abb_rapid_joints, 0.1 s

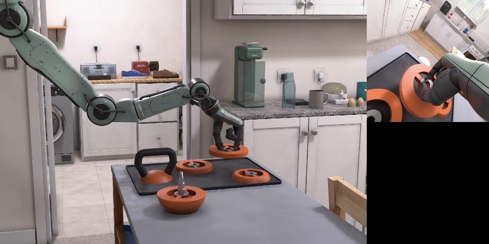R joints -9 37 70 8 -69 -12, 797 161 93, 2 1 -100, 93 36 2, 20, tips 19 30 149, 21 84 150, 8 54 76, -14 52 68. Torso joints 706. Camera 654 -1639 529, -1 98 -18, 100 1 0
MoveAbsJ [-9.0,36.7,70.4,8.1,-69.5,-12.5], vmax, fine, tool0;
g_MoveTo 20.4;
Set_thumb [19.4,29.8,148.6];
Set_index [21.3,84.4,150.1];
Set_middle [8.4,54.1,75.7];
Set_ring [-14.2,52.1,67.8];
Set_torso [705.7];

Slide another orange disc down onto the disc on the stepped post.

MoveAbsJ [-5.4,33.1,80.4,8.5,-75.9,-12.5], vmax, fine, tool0;
g_MoveTo 5.1;
Set_thumb [22.8,64.4,136.6];
Set_index [25.8,49.7,137.9];
Set_middle [8.4,53.4,76.3];
Set_ring [-14.3,52.2,67.8];
